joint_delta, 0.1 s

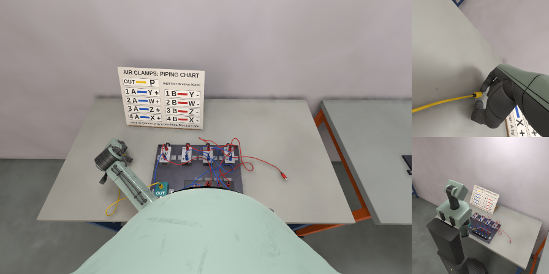R joints -47 14 91 -18 -65 -11, 537 395 5, 32 -25 -91, 62 78 0, 14, tips 22 33 129, 23 79 131, 8 53 89, -13 48 79. Torso joints 703. Base. Head 0 56. Camera 101 0 811, 56 0 -83, 0 -100 0

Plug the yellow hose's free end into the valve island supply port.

R500500501500499500501t500500500i500499500m500500500r500500500 B500500500
